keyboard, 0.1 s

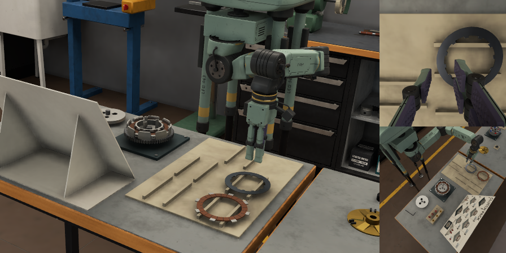R 213 572 1230, 0 100 1, -51 1 -86, 31. Base. Camera 655, 2 38 92, 100 -5 0

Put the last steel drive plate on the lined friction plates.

> f5 s1
